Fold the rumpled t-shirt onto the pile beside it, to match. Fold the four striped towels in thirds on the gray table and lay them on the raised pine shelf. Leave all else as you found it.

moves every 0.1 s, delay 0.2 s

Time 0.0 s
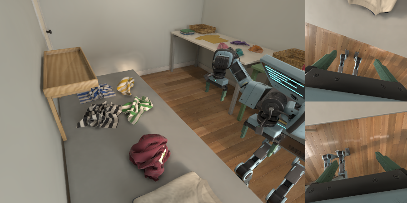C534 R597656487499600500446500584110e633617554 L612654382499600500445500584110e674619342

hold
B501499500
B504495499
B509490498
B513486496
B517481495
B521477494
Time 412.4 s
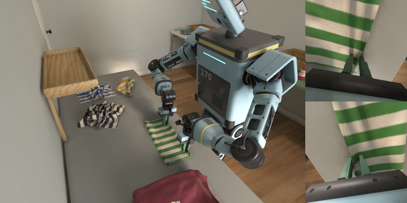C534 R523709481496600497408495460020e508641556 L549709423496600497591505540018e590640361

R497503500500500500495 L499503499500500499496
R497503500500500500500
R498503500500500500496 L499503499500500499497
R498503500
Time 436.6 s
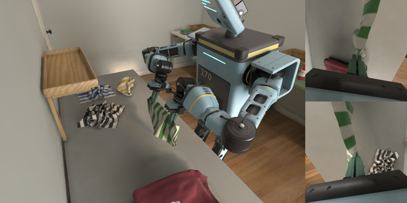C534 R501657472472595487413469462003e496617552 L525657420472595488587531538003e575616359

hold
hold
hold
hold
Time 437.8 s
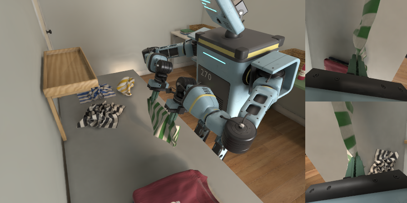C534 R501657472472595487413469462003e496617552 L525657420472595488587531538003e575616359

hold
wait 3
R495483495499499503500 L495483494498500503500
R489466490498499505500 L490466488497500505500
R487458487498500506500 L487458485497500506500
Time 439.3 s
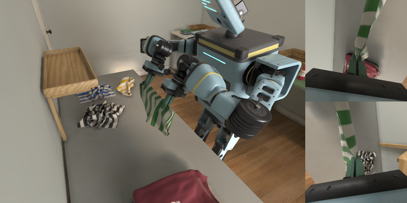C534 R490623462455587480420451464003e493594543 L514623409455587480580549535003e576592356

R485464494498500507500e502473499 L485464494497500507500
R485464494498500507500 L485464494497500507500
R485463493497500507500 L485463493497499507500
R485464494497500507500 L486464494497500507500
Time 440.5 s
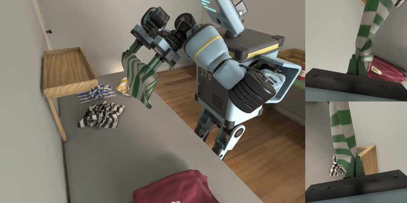C534 R472577454433568470438427472003e496571538 L495577400433568470562573527003e573572362

R497493499 L497493499
hold
hold
hold
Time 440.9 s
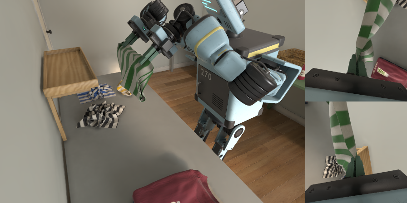C534 R469570452430564469441423474003e497569538 L492570399430564468559577526003e574570363

L501499500
L501499500
L501499500
hold
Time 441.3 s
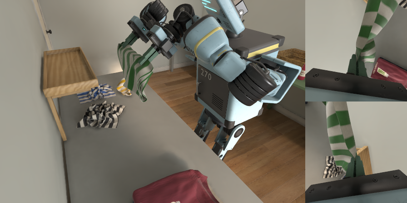C534 R469570452430564469442423474003e497569538 L493570399430564468559577526003e574569363

hold
hold
hold
B500498500
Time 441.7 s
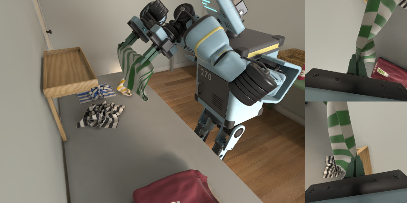C534 R469570452430564469441423474003e497569538 L493570399430564469559577526003e574569363

B500496500
B501493500
B501490500
B501487500
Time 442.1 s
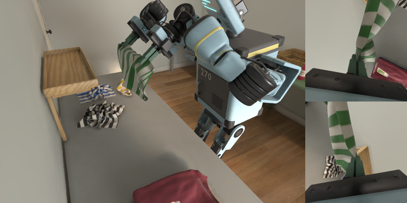C534 R469570453430564469441423474003e496569539 L492570400430564469559577526003e573569365

B502484500
B502481500
B502479500
B502477500
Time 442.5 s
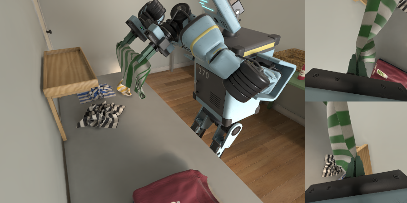C534 R466570458430564469442423474003e493569545 L489570405430564469559577526003e570569370

B503475500
B503472500
B503470500
B503468500
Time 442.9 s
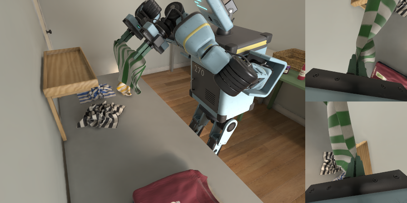C534 R461570467430564469441423474003e488569554 L484570414430564469559577526003e564569380

B503467500
B503465500
B504464500
B504463500
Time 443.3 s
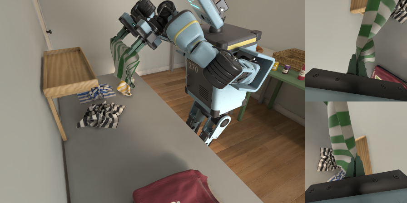C534 R454570480430564469441423474003e481569567 L477570427430564469559577526003e557569392

B504462500
B504460500
B504460500
B504460500
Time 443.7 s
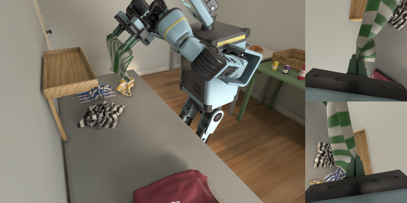C534 R446570494430564469441423474003e472569581 L469570441430564469559577526003e549569407

B504460500
B504460500
B504460500
B504461500
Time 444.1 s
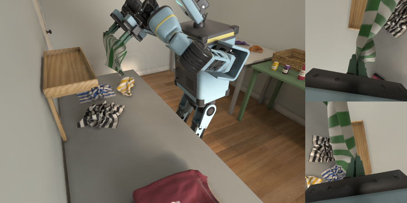C534 R437570509430564469441423474003e464569596 L461570456430564469559577526003e541569422

B504462500
B503462500
B503463500
B504465500
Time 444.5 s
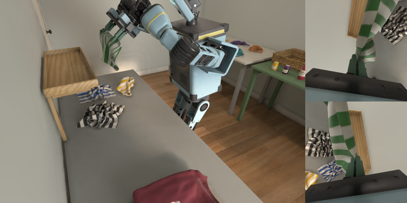C534 R429570524430564469441423474003e456569611 L452570471430564468559577526003e532569437

B504467500
B503468500
B503469500
L501499500 B503472500
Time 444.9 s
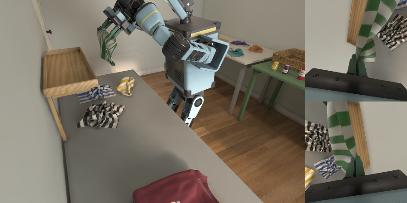C534 R421570537430564468441423474003e448569624 L445570484430564468559577526003e525569449

B502474500
B502476500
B502479500
B502482500
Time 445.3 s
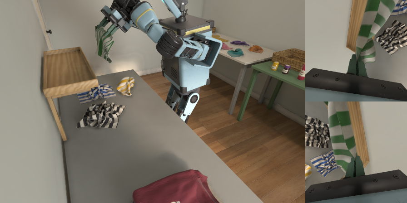C534 R415570548430564468441423474003e443569634 L439570495430564468559577526003e519569460

B502484500
B501486500
B501489500
B501492500
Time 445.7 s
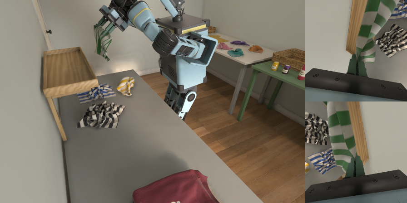C534 R412570554430564468441423474003e439569640 L435570501430564468559577526003e516569466

B501495500
hold
hold
hold
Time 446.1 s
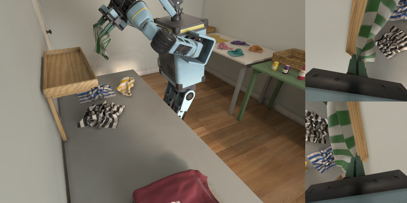C534 R410570557430564468441423474003e438569642 L434570504430564468559577526003e515569468

hold
hold
hold
hold
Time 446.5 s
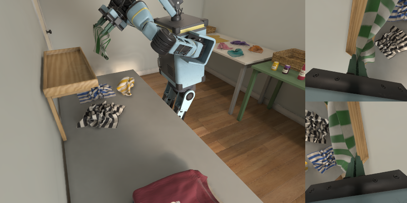C534 R410570557430564469441423474003e438569642 L434570504430564469559577526003e515569468

hold
hold
hold
hold
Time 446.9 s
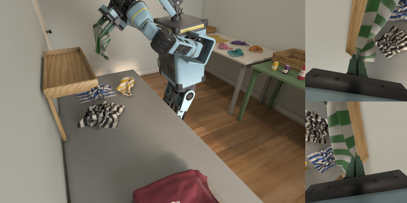C534 R410570557430564469441423474003e438569642 L434570504430564469559577526003e515569468

hold
hold
hold
hold
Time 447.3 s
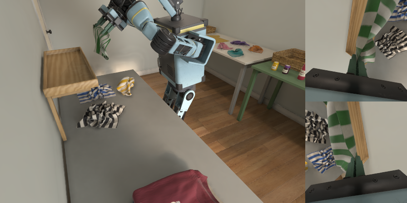C534 R410570557430564469441423474003e438569642 L434570504430564469559577526003e515569468

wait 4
B502499502
B511497510
B520494519
B523494521
B515496513
hold
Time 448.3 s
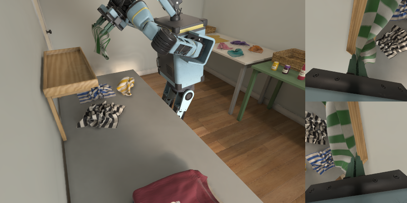C534 R406569552431564466443423472003e429569636 L432569499431564466558577528003e513569466

hold
hold
hold
hold
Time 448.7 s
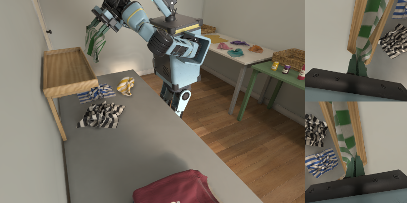C534 R404569549432564465443423471003e427569636 L431569497432564465557577529003e513569465

hold
hold
hold
hold
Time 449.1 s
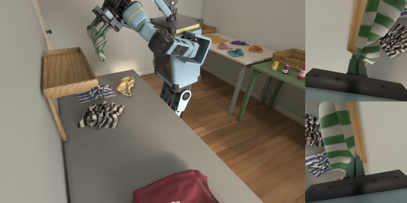C534 R403570549432564465443424471003e427569636 L429570497432564465558576529003e513569465

hold
hold
R485501494499500502500 L486501494499500502500
R472502488498500505500 L472502488498500505500
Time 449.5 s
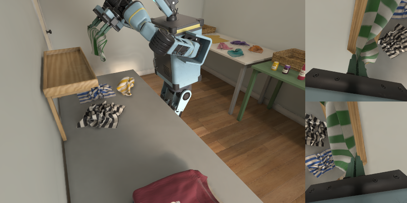C534 R403570549432564465443423471003e427569635 L430570497432564465558577529003e513569465

R465505485498500505500 L464505485498500505500
R465505485497500505500 L464506485497500505500
R466504486497500506500 L467505486497500506500
R468504486497500506500 L469504487498500507500
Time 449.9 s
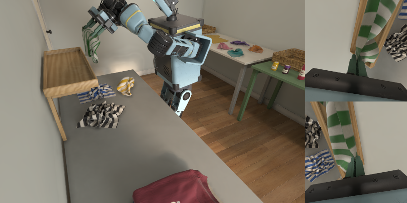C534 R392571544429560464447420473003e426572633 L418571492429560463554580527003e509572467

R470504486497500506500 L469504487498500506500
R470505486497500506500 L469506486497500505500
R470506486497500505500 L469507486497500506500
R471506486497500505500e501504489 L470506486498500506500e492505506
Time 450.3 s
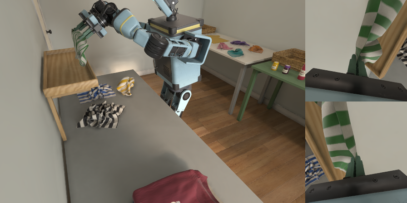C534 R378573538424552461454415476003e426576628 L405573486424553461547585524003e505576470

R471505486498500505500 L471506487498500505500
R471506485498500504500 L471505486498500504500
R469508484498500504500 L469508485498501504500
R468508483498500504500 L467507484498500504500
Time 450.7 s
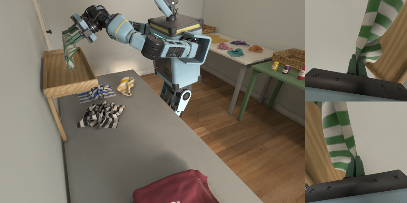C534 R365575532421546460459411479003e426578622 L392576480421546459541589521003e500578474

R468507484498500504500 L467508485499500504500
R470508485498500504500 L470507486498500504500
R474508487498500504500 L474507487498500504500
R479508488498500504500 L477508490498500504500
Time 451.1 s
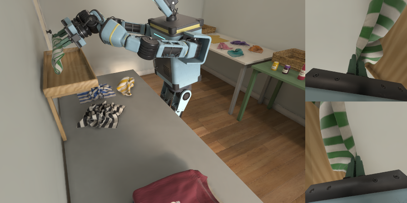C534 R351579525418541459464409482003e429581612 L378579472419541459537591519003e494581482

R485509491498500503500 L484509493499500504500
R490510495499500503500 L490510495499500503500
R496510498 L496510497
R500511500500500500500 L500511500
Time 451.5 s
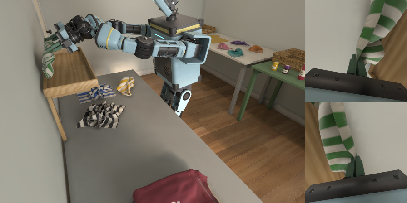C534 R343583520417536458468407484003e431584604 L370583468417536458532593516003e489584489

R502513501500500499500 L502513501500500499500
R503514502500500498500 L504514502501500499500
R505514502 L505514502501500499500
R506513503501500498500 L506514503501500498500
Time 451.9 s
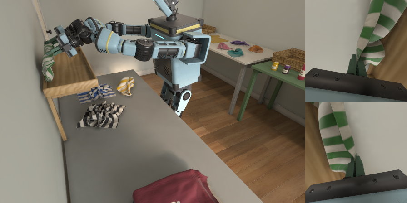C534 R343588520416536458468407484003e430587606 L369588468417536458532593516003e490587486

R509515504503500496500 L508514504502500495500
R511515506504500493500 L511514506503500493500e505499492
R515515509504500492500e496498512 L516515508504500492500e507498489
R519515510504500491500 L519515509504500491500
